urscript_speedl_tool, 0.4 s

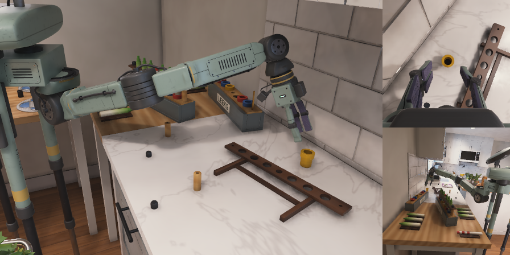R 312 410 822, 38 90 -21, -49 0 -87, 62. Base. Camera 512, 0 44 90, 100 -1 0

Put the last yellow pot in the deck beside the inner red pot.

speedl(in_tool([0.005, 0.010, 0.014, 0.00, 0.00, 0.00]), a=5)
rq_move(122)
set_base([0.000, 0.000, 0.000])
